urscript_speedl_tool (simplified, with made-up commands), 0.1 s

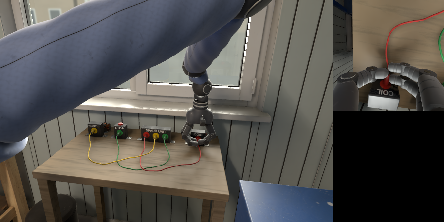R 144 438 803, 1 100 6, -100 0 5, 0, tips 0 -13 157, 15 8 158, -15 12 159. Base. Camera 467, 1 34 94, 100 -2 0

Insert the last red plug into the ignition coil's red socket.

speedl(in_tool([0.000, 0.000, 0.000, 0.00, 0.00, 0.00]), a=5)
rq_move(215)
set_thumb([0.000, -0.021, 0.004])
set_index([0.000, 0.013, 0.002])
set_middle([0.000, 0.013, 0.002])
set_base([0.000, 0.000, 0.00])
